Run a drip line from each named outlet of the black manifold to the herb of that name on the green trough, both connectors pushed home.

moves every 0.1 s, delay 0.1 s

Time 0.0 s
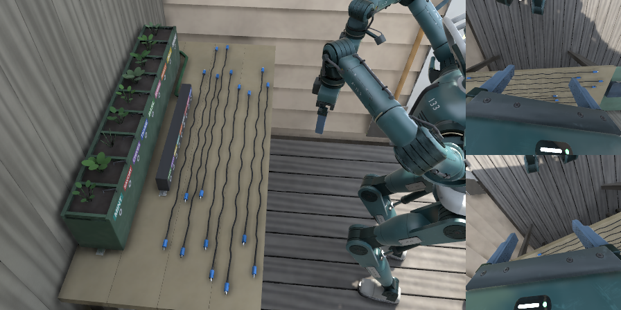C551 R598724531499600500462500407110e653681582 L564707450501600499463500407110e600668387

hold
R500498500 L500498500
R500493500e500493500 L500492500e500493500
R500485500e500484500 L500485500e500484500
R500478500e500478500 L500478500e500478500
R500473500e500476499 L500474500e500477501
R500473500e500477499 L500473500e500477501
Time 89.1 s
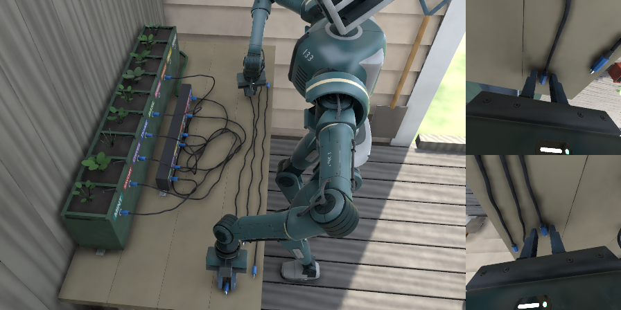C551 R515786568496595531401501487023e532697615 L495788361497595469600500490025e555691362

hold
hold
R500500500500500500477
hold
hold
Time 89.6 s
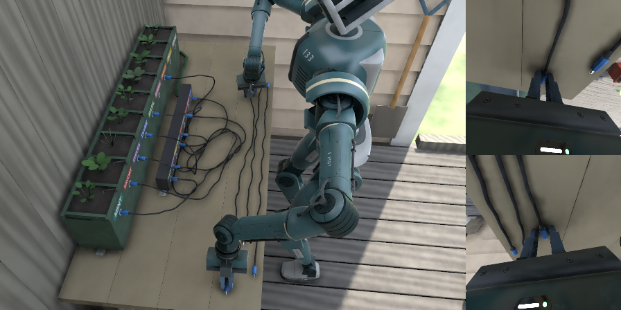C551 R514787568496595531401500487018e532698614 L496788361497595469600500490012e555691362

hold
hold
hold
R500498500500499500500 L500498500500501500500
R500495500 L499494501
R497489501500497500500 L498488506500503501500
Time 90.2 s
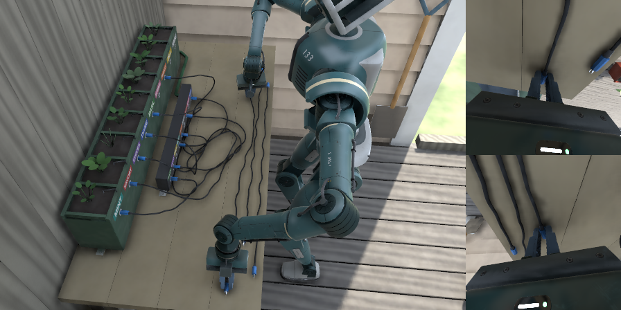C551 R514787568496595531401500486011e532698614 L496788361497595469599500490012e555691362

R493483502500494500500 L497484514500506501500
R486479504500490499500 L494483527500511501500
R479478505500486499500 L491485540500516500500
R473480507500484499500 L489487549501518501500
R470481508500482499500 L488489554501519501500
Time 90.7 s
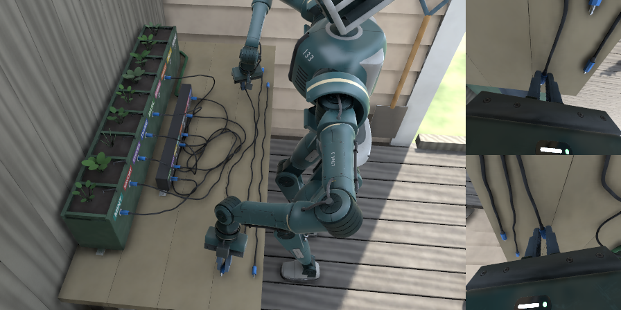C551 R508777569492595530405501470011e534692616 L492780374490595470596501472012e557690362

R468481508501481499500 L487491556501520501500
R467481508501480499500 L487492557501521501500
R466483508501480499500 L487494557501521501500
R466483509501481499500 L487497558501521501500e461499511
R466484509501481499500 L486499557501520501500
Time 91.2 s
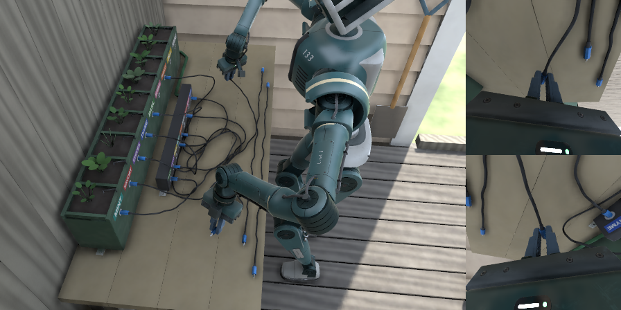C551 R491768573484595527420504440011e536685617 L486776403479595477579503439012e545691364

R465484509501480499500e498488497 L485499557501520501500
R466485510501480499500e497487496 L487500558501520501500
R467485509501481499500e497491497 L487499556501520501500
R466484509502481499500 L487499557502521501500
R466485509502480499500 L487500557502521501500
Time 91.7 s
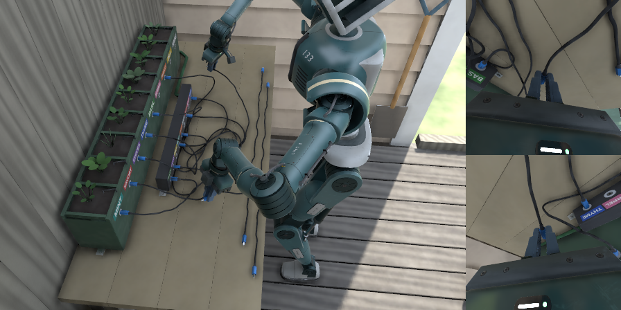C551 R474759578478595522445507416011e535679616 L479776432471595488553506415012e523691374

R466486509502480500500 L488500557502520500500
R466489508501481500500 L487499557501520500500
R467495506501481500500 L487501557501520500500e468501537
R469502504501482500500 L487504554502520501500e473501536
R472506503502485500500 L486509549502520501500
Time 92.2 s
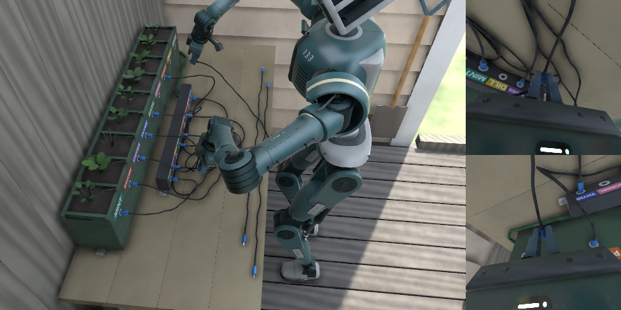C551 R456754582472595516477509403011e531678614 L472776462469595502519508402012e504693392

R476507502501490500500 L485513543502518500500
R482506502501494500500 L484516533501515500500
R487503502 L484515524501511500500
R492500502500499500500 L485510513501507500500
L488505505501503500500
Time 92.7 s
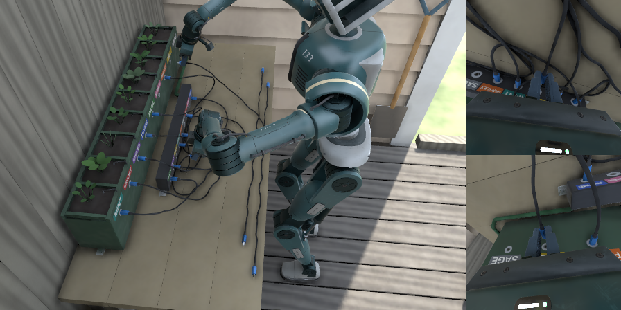C551 R446757583470594514490511401011e526681609 L464783480470595512492510401012e496696407

R499500501 L491502500
L495501500
hold
hold
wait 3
R497500501 L497500499
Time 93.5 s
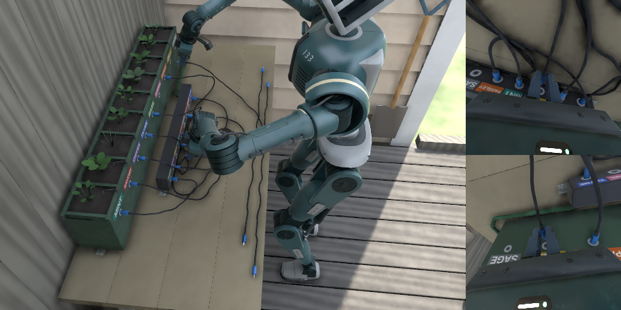C551 R445757583470594513490511401011e525681609 L461784480470595513491511401012e495697409

R493500502500500499500 L493499499500500499500
R489501503 L488499499500501498500
R486500504500500499500 L485500499500501498500
R485500504 L485500499
R486499502 L487500500
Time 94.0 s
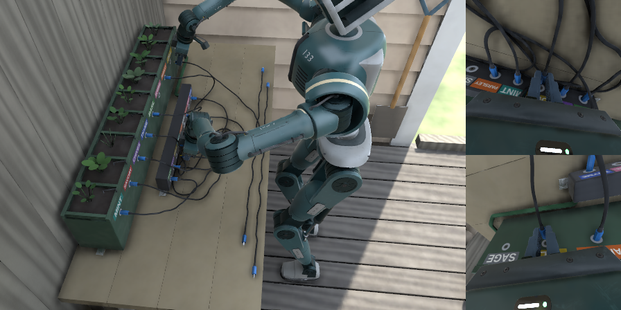C551 R442757584471595513490511401011e523682607 L457784480473595513490511401012e494697410

R488500502 L488500501
R487499502 L486500502500500500500
R484500502 L482500502
R482500502 L481501502
R484500502 L481501501
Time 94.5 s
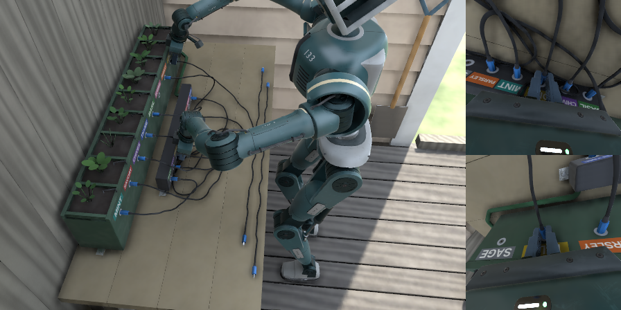C551 R437757585473595513490511401011e519684602 L453784480476596513490510401012e494697412

R485500502
R490500502 L490500501
R495499501 L495500500
R499499501 L498500500
R502499500e504494505 L501500500
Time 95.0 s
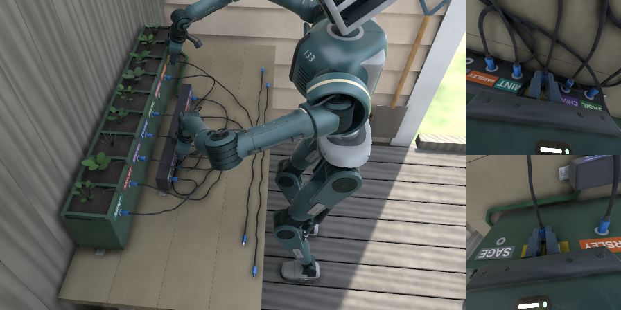C551 R436757585474596513490511401011e519684602 L452784480475596513490511401012e494697412

L501500499
hold
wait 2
R502499500
hold
hold
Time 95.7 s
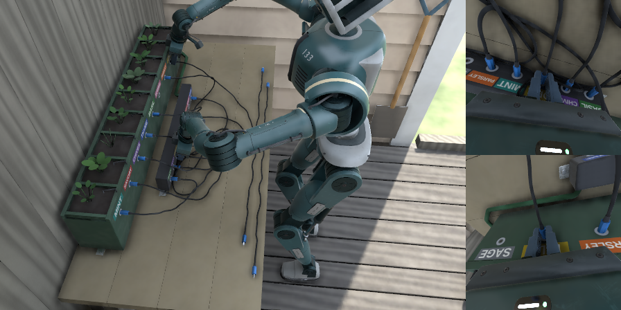C551 R436757585471595513490511401011e520683603 L452784480473595513490511401012e494697411

R502499500500500499515 L502500499499500500515
hold
hold
hold
L499500500
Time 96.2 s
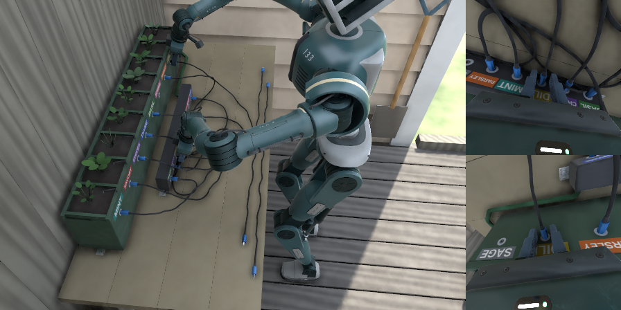C551 R437757585472595513491511401026e520683603 L453784480473595513490510401026e494697411

hold
R501498500 L500498500
R502496499 L501496499
R505491499500501501500 L504491497500499501500
R511486499500503501500 L509484495500497502500
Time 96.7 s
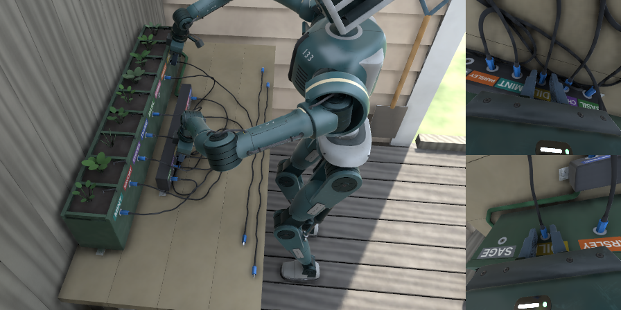C551 R438756585472595513490511401026e520682604 L453783479473595512490510401027e494697411

R520483502499507501500 L515479489500493502500
R529483504499511501500 L521478482500488502500
R537489507499515501500 L524481476499485501500e510485477
R540496508499518501500 L525486471499482500500
R542504510499520500500 L525492467498480499500
